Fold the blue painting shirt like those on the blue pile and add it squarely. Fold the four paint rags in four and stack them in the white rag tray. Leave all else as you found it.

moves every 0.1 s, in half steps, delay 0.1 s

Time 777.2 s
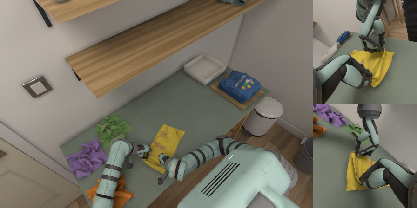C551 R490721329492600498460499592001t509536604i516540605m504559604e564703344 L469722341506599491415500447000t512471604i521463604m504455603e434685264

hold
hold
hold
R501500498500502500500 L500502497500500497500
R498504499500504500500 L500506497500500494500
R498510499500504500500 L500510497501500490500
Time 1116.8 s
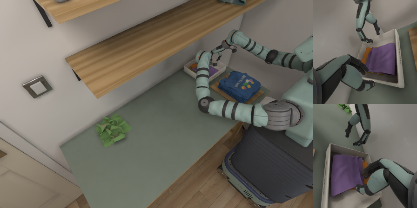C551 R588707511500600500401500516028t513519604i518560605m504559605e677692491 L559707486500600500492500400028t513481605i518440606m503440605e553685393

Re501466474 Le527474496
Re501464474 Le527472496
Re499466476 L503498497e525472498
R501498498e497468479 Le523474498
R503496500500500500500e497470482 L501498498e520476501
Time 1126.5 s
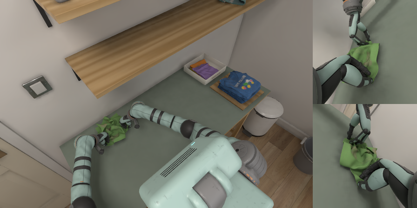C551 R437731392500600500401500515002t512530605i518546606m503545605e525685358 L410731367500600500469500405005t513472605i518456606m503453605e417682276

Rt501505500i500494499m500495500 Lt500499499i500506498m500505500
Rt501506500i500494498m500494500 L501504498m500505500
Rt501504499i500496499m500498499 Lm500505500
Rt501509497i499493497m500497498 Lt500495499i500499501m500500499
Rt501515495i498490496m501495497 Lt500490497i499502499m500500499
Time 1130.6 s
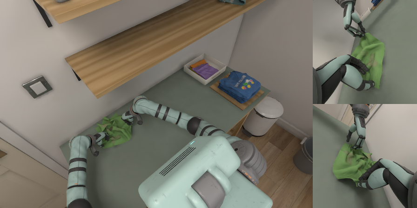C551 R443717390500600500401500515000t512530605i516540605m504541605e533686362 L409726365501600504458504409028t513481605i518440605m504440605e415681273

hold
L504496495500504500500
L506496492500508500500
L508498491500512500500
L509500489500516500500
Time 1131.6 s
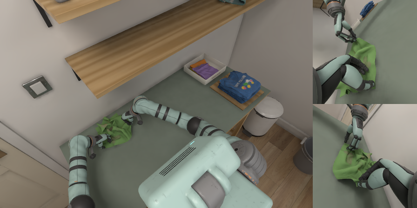C551 R443717390500600500401500515000t512530605i516540605m504541605e533686362 L411729364502600503437503422028t513481605i518440605m504440605e418680278

L495514506
L497508503500500500500
hold
Lt497499500
hold
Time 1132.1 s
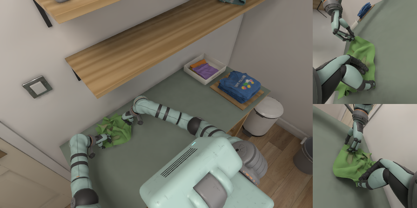C551 R443717389500600500401500515000t512530605i516540605m504541605e533686362 L410731365502600502436503423029t515482605i518440605m504440605e420677281

hold
hold
Lt496498500
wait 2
Lt495498499
hold
Lt495498499e497490503
Le490484502
Lt496498500m500500501
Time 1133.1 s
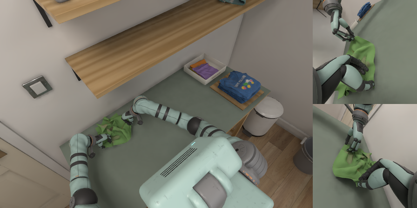C551 R443717390500600500401500515000t512530605i516540605m504541605e533686362 L410731365502600502436503423028t512481604i518440605m504441605e418675281

L500500497e493488502
L500494497
L501490496500504500500
L504488495500510500500t501501500
L505490494500514500500t503502501
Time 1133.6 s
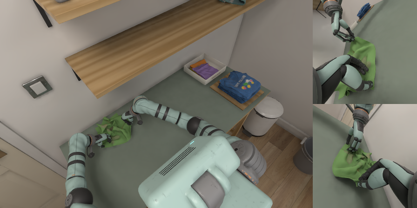C551 R443717390500600500401500515000t512530605i516540605m504541605e533686362 L409730365502600502433503426026t509479604i518440605m504441606e417673282

L506492492500516500500
L505496494500516500500t502501500m500500499
L504496495500516500500
L506498492499514502500
L508506491
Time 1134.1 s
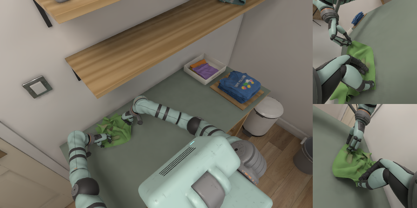C551 R443717390500600500401500515000t512530605i516540605m504541605e533686362 L410730365502600502423503436028t512481604i518440605m504441605e424667290

L506508490
L505502491
hold
Lt502500501
hold
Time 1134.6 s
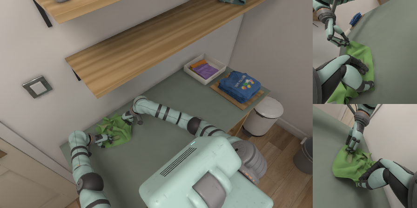C551 R443717390500600500401500515000t512530605i516540605m504541605e533686362 L410731364502600502423502437028t511481604i518440605m504441605e427666292

hold
Lt502501500
Lt503501500
hold
Lt502495500i500505500m500504500
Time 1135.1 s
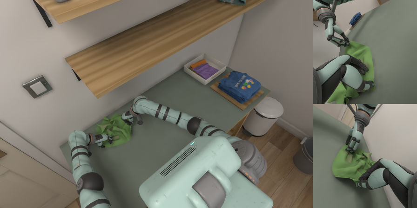C551 R443717390500600500401500515000t512530605i516540605m504541605e533686362 L410731365501600501423502437028t512481604i518440605m504441605e427666292

Lt501496500
Lt501495500i500506500m500504500
Lt501495500i500506500m500504500
Lt501495500i500506500m500504500
L504502493501500498500t501500500i500506500m500504500
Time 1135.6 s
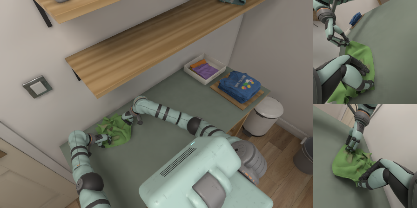C551 R443717389500600500401500515000t512530605i516540605m504541605e533686362 L410731364501600501423502437019t511479605i518448606m504447605e427666292

Li500506500m500504501
Li500506499m500504500
Li500507500m500505500
Lt501499500i500507499m500506500
Lm500505500
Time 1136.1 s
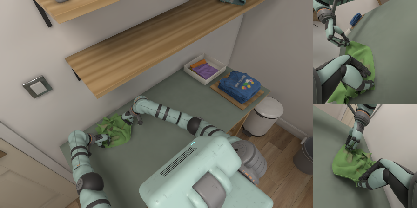C551 R443717390500600500401500515000t512530605i516540605m504541605e533686362 L410731364502600502422502437012t512480605i518456606m504453606e427666292

Li500505498m500505500
Lm500506500
Lm500506500
Lt501494499i500498501m500501499
Lt502488498i499502500m500501498
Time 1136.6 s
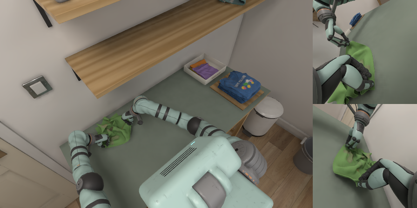C551 R443717390500600500401500515000t512530605i516540605m504541605e533686362 L410731364502600502422502437006t512480605i518461604m504461606e427666292

Lt502482495i499506497m500503497
Lt502483496i499508497
hold
L508500494i499506497e494508492
Lt502490497i498508496m500504499e494508492
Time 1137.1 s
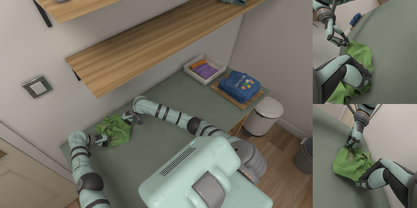C551 R443717390500600500401500515000t512530605i516540605m504541605e533686362 L410731364502600502422502437000t512469603i518463604m503462603e426667292

Lt502489497
L505500494
L507500495t502489497m501503499
Lt502489496
L508500494
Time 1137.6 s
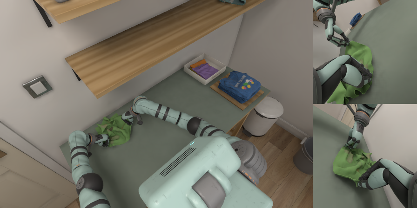C551 R443717390500600500401500515000t512530605i516540605m504541605e533686362 L410731365502600502423503437000t512467603i520464603m503465604e426666292

Le507500504
hold
hold
hold
hold
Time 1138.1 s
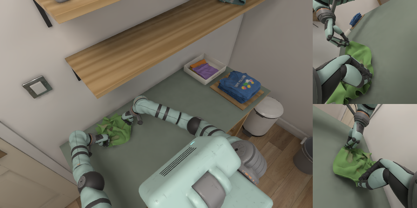C551 R443717390500600500401500515000t512530605i516540605m504541605e533686362 L411731365502600502422503437000t512466602i520464603m503465603e427666293

Lt502491497
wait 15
L504486495e477512481
L505476494500498500500i497505497e455522460
L504468493500490500500t502493498e449524452
L503462490500484500500t502494498e455516454
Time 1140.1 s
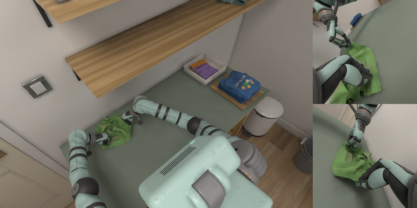C551 R443717390500600500401500515000t512530605i516540605m504541605e534686362 L411727365501600502424502435000t512464602i520464603m503464604e419669285

L503462490500480500500i496506497
L502464491499478502500m501502499
L501468493499476502500i497503498m500498499
L501472490500476500500i500506498
L499478489500478500500t502501500i501502499m500497500
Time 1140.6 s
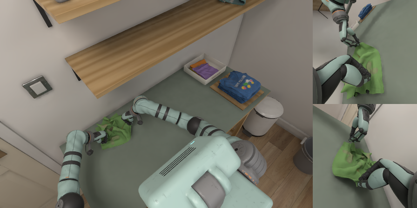C551 R443717390500600500401500515000t512530605i516540605m504541605e534686362 L411719363500600501440500420000t511464602i517460605m503462604e409670274

L498484490500482500500t501504501i501501500m500497501
L499492492500486500500
L501494493498490499500i500501500
hold
L501496498500498500500
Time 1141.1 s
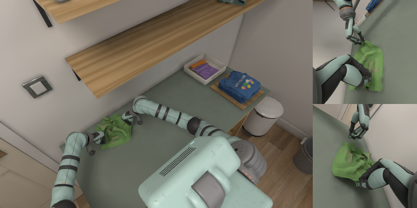C551 R443717390500600500401500515000t512530605i516540605m504541605e534686362 L410717361500600500450500413000t512467603i518460605m503459605e406670270

hold
Lm500501500
Lt501500500
Li499501500
hold
Li499501499
Lt502499500
hold
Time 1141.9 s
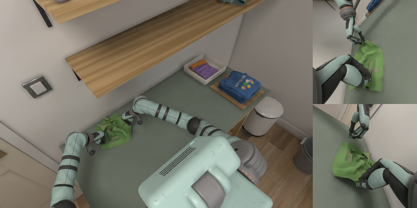C551 R443717390500600500401500515000t512530605i516540605m504541605e533686362 L410717361500600500451500413000t511468603i517460604m503460605e406670270

hold
hold
Li500502500
hold
hold
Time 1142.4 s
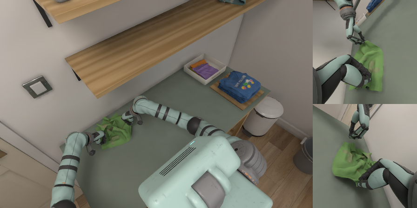C551 R443717390500600500401500515000t512530605i516540605m504541605e533686362 L410717361500600500451500413000t512467603i518459605m503460605e406670270

hold
Lt501499500
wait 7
L501500498
L500506500t501502500i500497500m500496500
L500512503t501509501i501487502m500487501
L500516503t501515501i501480501m500481501
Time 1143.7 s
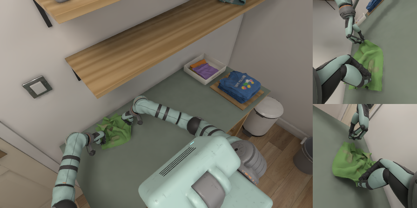C551 R443717390500600500401500515000t512530605i516540605m504541605e533686362 L410719362500600500451500413001t512470604i518458605m503455605e407671271

L500518503502498501500t500514501i500480500m500485500
L499520504t500509500i499489498m500489500
L499518504501498498500i500493499m500494500
L499516504
L499512502
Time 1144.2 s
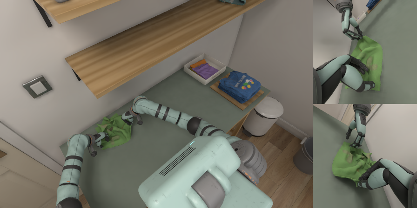C551 R443717390500600500401500515000t512530605i516540605m504541605e533686362 L409725364501600501452501412033t513483604i518438606m503438605e410673273

L500508500i500499500
hold
hold
hold
L507496495
L511496491500502500500
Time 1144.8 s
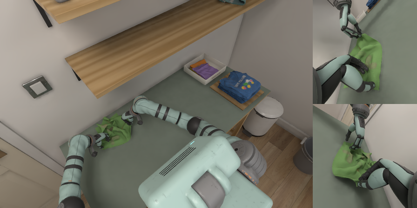C551 R443717390500600500401500515000t512530605i516540605m504541605e534686362 L409726364501600501452501412034t513484604i518438606m503437605e410674273

L513496487500504500500
L516496487500506500500
L513500490500506500500
L508502494500504500500
L504508495
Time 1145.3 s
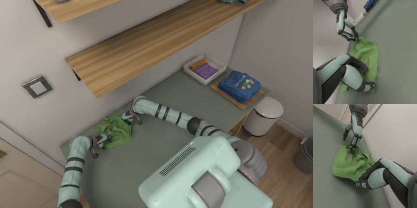C551 R443717390500600500401500515000t512530605i516540605m504541605e533686362 L412727362500600501448501415034t513484604i518438606m503437605e410675271

L498512499
L492508506
L487500513
L489500509
L496502505
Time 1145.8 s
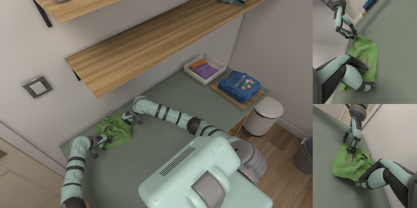C551 R443717390500600500401500515000t512530605i516540605m504541605e533686362 L410730364501600501448501415034t513484604i518438606m503437605e413675275

L497504500502500501500
L498506499
hold
L503502497
hold
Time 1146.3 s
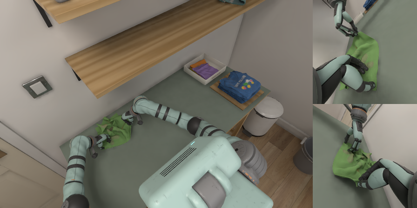C551 R443717389500600500401500515000t512530605i516540605m504541605e533686362 L409731364500600501448501415034t513484604i518438606m503438605e413675276

hold
Lt500500501
Lt500498501i500503500m500503500
Lt500492500i500506500m500505500
Lt500489500m500505500
Lt500496500i500506500m500505500
L503504500t500500499i500506500m500505500
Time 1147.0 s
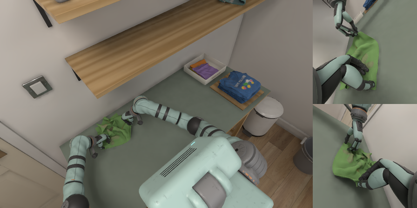C551 R443717389500600500401500515000t512530605i516540605m504541605e533686362 L409730364500600501448501415025t513481605i518444606m503443605e413675276

Lt500495499i500502500m500501500
Lt501487497i500505498m500502499
Lt501481496i499508497m500503498
Lt501481495i499508497m500504498
Lt501487496
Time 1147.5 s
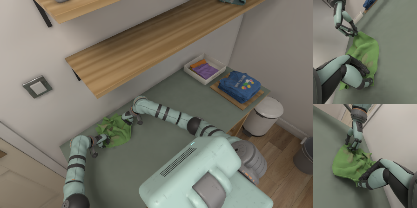C551 R443717390500600500401500515000t512530605i516540605m504541605e533686362 L409731365500600501448501415004t513467602i517453603m503448604e414675276

L504498498i500504499m500503500
hold
Lt501495499m500502500
L503498497t501494499i500505499m500502500
Lt501496499i500503499
Lt500499501i500502500
Lt500501501i500501500m500500501
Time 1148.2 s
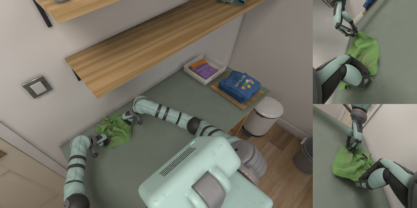C551 R443717390500600500401500515000t512530605i516540605m504541605e533686362 L409731365500600501448501415000t513465603i517454604m503451604e414675276

Lt500503501i500500501m500499501
Lt500503501
L503500497t500502500
Lt500498500i500502500m500501500
Lt500497499i500502499
hold
Li500502499m500501500
hold
L503498497
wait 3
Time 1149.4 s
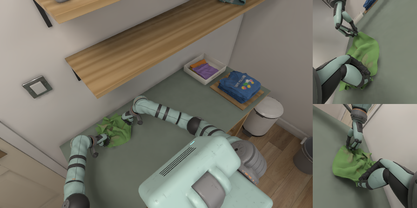C551 R443717390500600500401500515000t512530605i516540605m504541605e533686362 L409731365500600501448501415000t513465603i518455604m503453604e414675276

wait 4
Lt501496499i500503499m500501500
hold
hold
hold
L503496497
Lt500496499
Li500504499
hold
Lt500495499
L500494497m500501500
hold
L503490497i499505498m500502499
L503488497t501495498
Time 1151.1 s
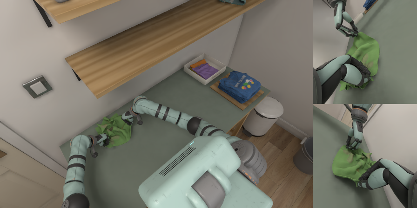C551 R443717390500600500401500515000t512530605i516540605m504541605e534686362 L409730365500600501448501415000t513464603i518454605m503454604e413675276

L503486497
L503482497m500501500
L503480497
L503482497
L501488498
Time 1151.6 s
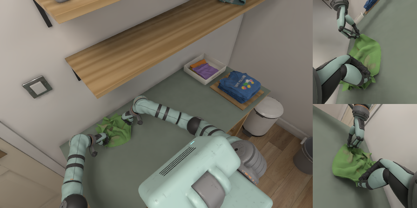C551 R443717390500600500401500515000t512530605i516540605m504541605e534686362 L409727365500600501448501415000t512464603i517454605m503455604e412674275

hold
hold
L503496497
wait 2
R506494492 L502490494500498500500
R512494489 L501484490500494500500
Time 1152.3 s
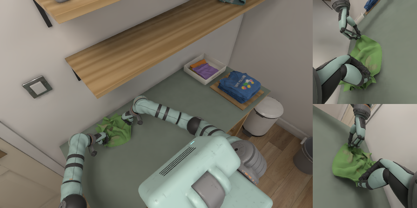C551 R443717389500600500401500515000t512530605i516540605m504541605e534687362 L409726365500600501448501415000t512464603i517454605m503455604e411674275

R517492486500502500500 L502476486500492500500
R521488481 L505472481500488500500
R522484480 L507468480500486500500
R525482482500498500500 L508466478499486502500
R527480486 L512466479498486499500
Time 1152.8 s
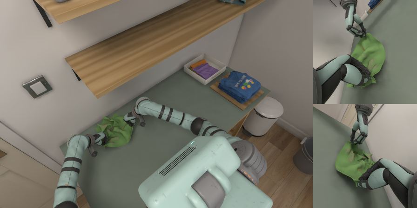C551 R448715385500600500401500516000t512530605i516540605m504541605e540689363 L410720361500600501457501410000t512464603i517454605m503455604e405671267

R527478486500496500500 L517466480498486499500e480480480
R529476488 L520466480500488500500
R529474490500496500500 L522466480500488500500
R528472492 L526468478500490500500
R528470492498496499500 L528468479500490500500
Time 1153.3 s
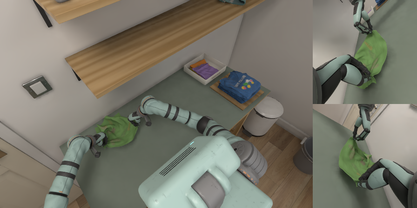C551 R456709383499600500401499513000t512530605i516540605m504541605e547688365 L415711356499600500469500405000t512464603i517454605m503456604e400666260

R529470493 L531470479498490499500
R528470495500496500500 L534470479498490499500
R528470495500496500500 L535470480500490500500
R531470494500496500500 L537470481500490500500
R531470494500496500500 L538470480500490500500
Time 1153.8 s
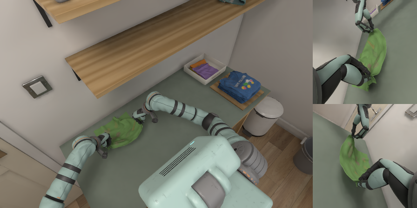C551 R463701381500600500400500510000t512530605i516540605m504541605e553685368 L424703350499600500479500402000t512464603i517454605m503456604e397662257

R528468495 L538470480500490500500
R526470493498496499500 L535470480498490499500
R528472492 L535470480498490499500
R528472492500496500500 L535470480500490500500
R525474492500494500500 L533472483500492500500
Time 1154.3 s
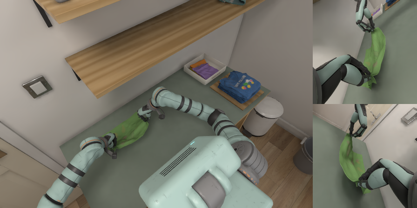C551 R471694380500600500400500507000t512530605i516540605m504541605e560681371 L434696345499600500488500401000t512464603i517454605m503456604e396657257

R515482494 L520482488
R505492497 L507492495500498500500
hold
hold
hold
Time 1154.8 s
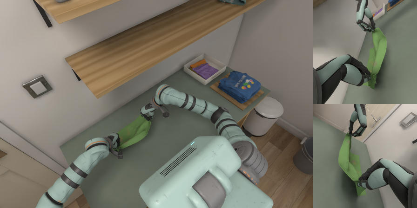C551 R474691380500600500400500504000t512530605i516540605m504541605e561680371 L437693344499600500492500400000t512464603i517454605m503456604e396656258

hold
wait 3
R512486495500498500500 L515486492500498500500
R525476492500496500500e513494503 L530474483500494500500
R530472492500494500500 L535470480500492500500
R529472490500494500500 L535470480500492500500
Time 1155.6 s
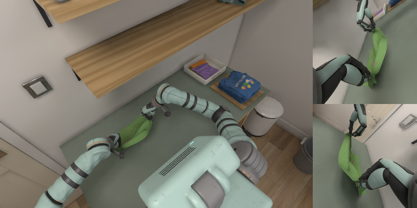C551 R477688379500600500400500502000t512530605i516540605m504541605e564679372 L441690342500600500495500400000t512464603i517454605m503456604e396653259

R529472490501494498500 L535472480500492500500
R528472492500494500500 L534472481500492500500
R526472491500494500500 L534470481500492500500
R528472492500496500500 L534470481498494499500
R526472493500496500500 L535470483498494499500
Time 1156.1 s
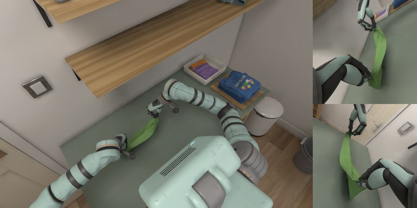C551 R484681377500600501400500497000t512530605i516540605m504541605e571673373 L451683337499600500502500400000t512464603i517454605m503456604e397646263

R525472492498494499500 L535470483500492500500
R525470492500494500500 L534470481500492500500
R525470492500494500500 L533470483500492500500
R525472492500494500500e513486500 L533470483500494500500
R524470494500494500500e510486501 L533468483500494500500
